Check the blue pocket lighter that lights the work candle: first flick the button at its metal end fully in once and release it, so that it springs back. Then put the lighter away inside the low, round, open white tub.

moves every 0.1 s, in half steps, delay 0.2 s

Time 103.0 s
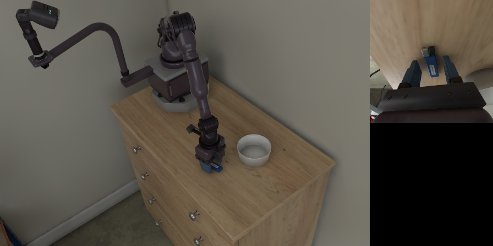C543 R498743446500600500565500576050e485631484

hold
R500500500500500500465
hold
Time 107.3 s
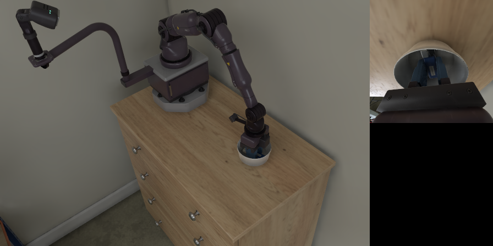C543 R535743455500600500565500576022e507634491

hold
hold
hold
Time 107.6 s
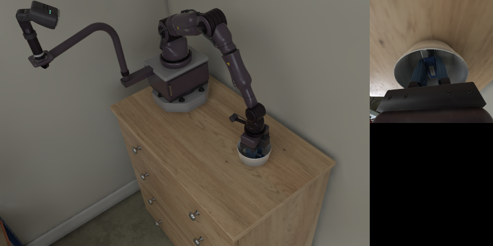C543 R535743455500600500565500576041e507634491

R500490500
R500472500
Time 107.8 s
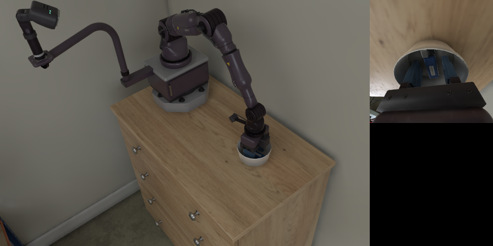C543 R535743455500600500565500576045e507634491

R500444500
R500414500
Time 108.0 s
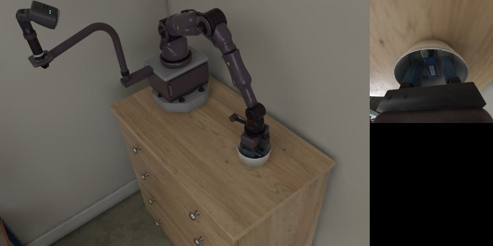C543 R535741455500600500565500576045e506632492

R500398500
R500396500
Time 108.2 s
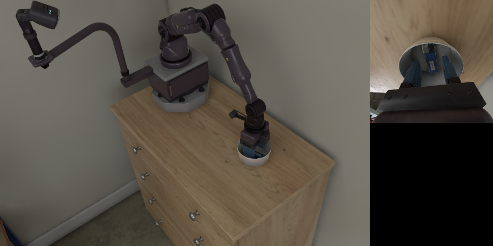C543 R535734455500600500565500576045e504626495

R500418500
R500450500
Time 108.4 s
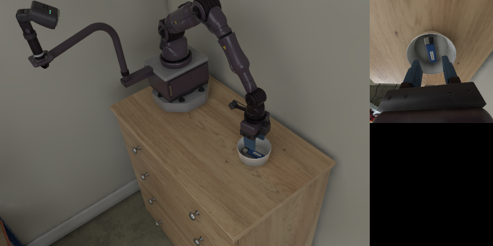C543 R535722455500600500565500576045e501619498

R500478500
hold
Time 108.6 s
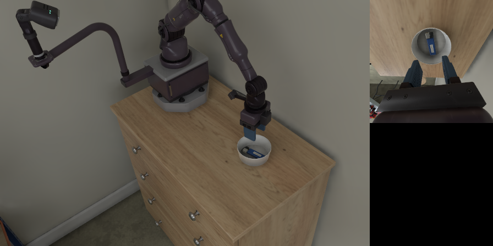C543 R535714455500600500565500576045e500616501

hold
R498500500
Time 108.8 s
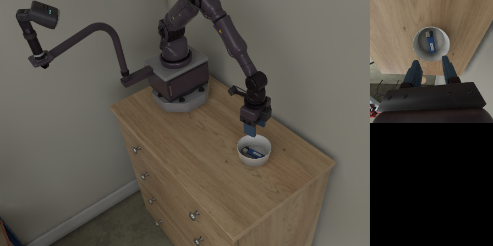C543 R535713455500600500565500576045e500616501

hold
R500500500
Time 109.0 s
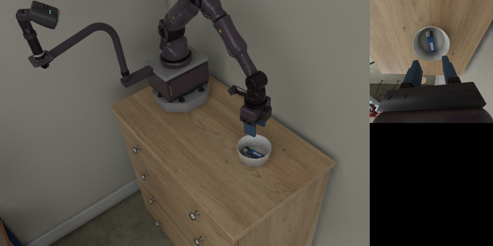C543 R535713455500600500565500576045e500616501

hold
hold
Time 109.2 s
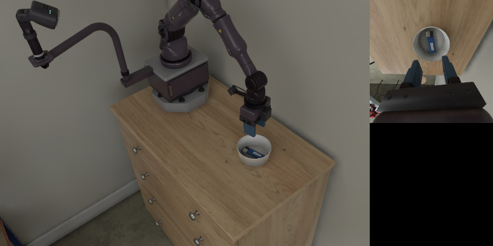C543 R535713455500600500565500576045e500616501

hold
hold
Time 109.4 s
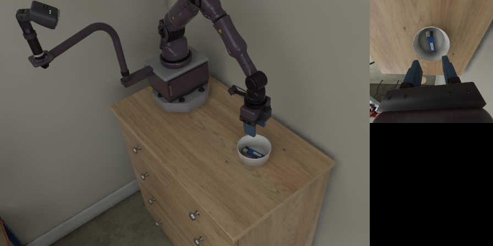C543 R535713455500600500565500576045e500616501

hold
hold
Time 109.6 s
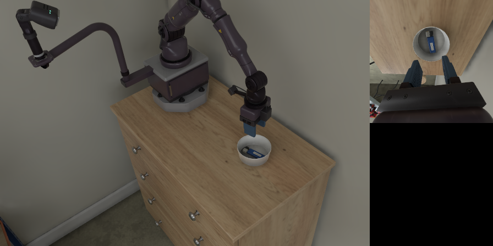C543 R535713455500600500565500576045e500616501

done
